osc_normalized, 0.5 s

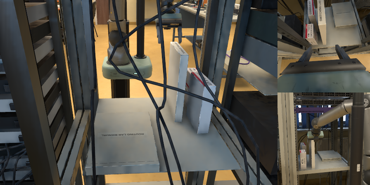R 501 243 246, 64 0 -77, 0 -100 0, 80. Base. Camera 1481 53 468, -90 5 -43, 5 100 1

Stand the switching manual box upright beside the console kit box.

done
